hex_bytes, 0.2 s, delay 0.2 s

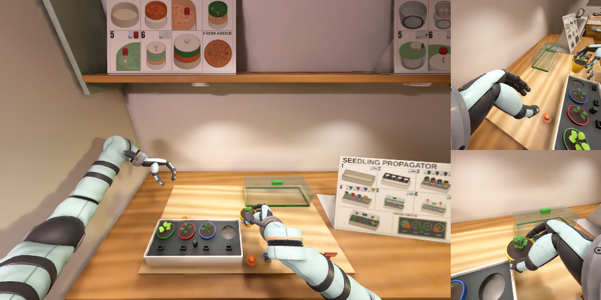R 83 460 338, -56 71 43, 61 0 80, 35, tips 13 6 105, 13 70 106, 5 37 54. L -223 397 445, 44 76 -48, -64 -11 -76, 32, tips 12 -17 104, 18 -61 105, 4 -62 105. Base. Camera 597, 0 51 86, 100 0 0

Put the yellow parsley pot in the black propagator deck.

8327108DC8258057E2C028008008008008008008008008007FB8037FF800800800996800800800800800800800800800800800800
